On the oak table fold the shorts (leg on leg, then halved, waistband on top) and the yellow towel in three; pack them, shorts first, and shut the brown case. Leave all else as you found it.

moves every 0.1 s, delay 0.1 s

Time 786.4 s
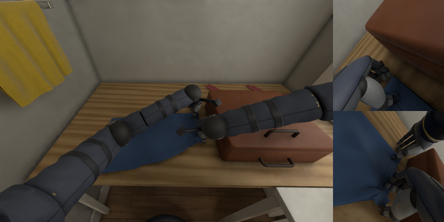C544 R543625334520598500500500600037t515521624i521573625m504574625r488573622l472575609e602536295 L541625372500600500459500409037t515479624i521427625m504427625r487427622l472426609e460592313 E506543

Rt501515497i500491498m500497499 Lt500498500i500502500m500501500
R500503500t501516496i500489498m500496499 Lt501491499i500504500m500503500r500502500
Rt502518495i499487498m500494499r500498500l501498500 Lt501497500i500501500m500501500
Rt501510497i499491498r500497500l501497500 Lt502485497i500507499m500504499r500502500l500501500
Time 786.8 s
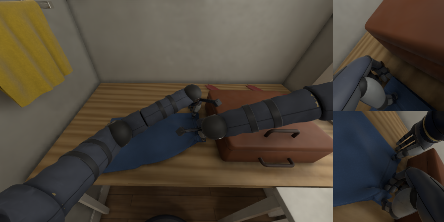C544 R543625334520598500500500600013t516539620i521565624m504569624r488567622l472569609e602536295 L541625372500600500459500409032t515477624i521431625m504429625r487432622l472430609e460592313 E506543

Rt500501500i500494499m500497500r500496500l500496500 Lt503474493i500512497m500507498r500502500l500502500
R501503499t499495503r500496500l500496500 Lt502478494i500510498m500506499r500502500
Rt499494503i500496500 Lt501484495i500507498m500505499r500503500l501504500
Rt499492503i500500501m500501501r500501500l500501500 Lt500498500i500502500m500502500r500504500l501505500
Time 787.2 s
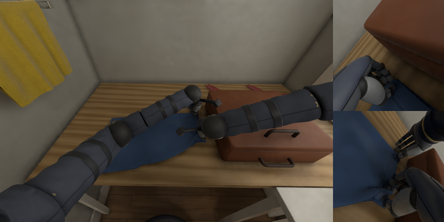C544 R543625334520598500500500600012t516538622i521563624m504566624r488563622l473564609e602536295 L541626372500600500459500409006t517459620i521441623m504436624r487435622l472433609e460593313 E506543

Rt499490502i500503500r500505500l500505500 Lt499502502i500499501m500501501r500504500
Rt499490502i500504500m500502501r500505500l500506500 L500502502t499504502i500498501r500503500l500503500
Rt500493501 L500503502t499505502r500503500l500502500
Ri500503501 Lt499505502i500499501r500503500l500502500
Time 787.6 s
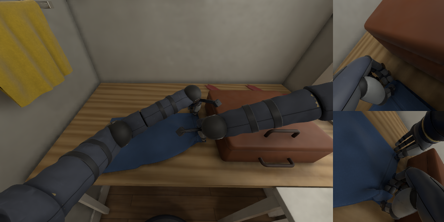C544 R543625334520598500500500600025t515527624i521566624m504568625r488567622l472570609e602536295 L541626372500600500459500409007t516461622i521439624m504437624r487440622l473438609e460593313 E506543

Rt501503500r500496500l500495500 Lt499505502i500499501r500501500
Rt501509499i500499500m500498500 Lt499507502i500498501m500499501r500497500l500498500
Rt501516496i500495499m500496499 L499504500t499510503i500496501m500498501r500494500l500494500
Rt501517495i500493499m500495499r500498500 Lt499510502m500497500r500494500l500493500
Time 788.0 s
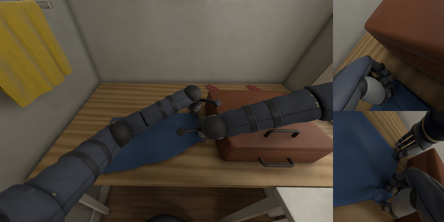C544 R543625334520598500500500600016t516535623i521565624m504566625r488564622l472565609e602536295 L541626372500600500459500409011t516463622i521437625m504436625r487438622l473436609e460593313 E506543

R501504500t501509497i500495499m500497499r500498500l500499500 L499504500t499511502
Rt500500501i500497500m500499500r500498500l500498500 L499503500t499512502i500499500
Rt500495502i500499500r500498500l500498500 Lt499512503
Rt499494502r500498500l500498500 Lt499512503
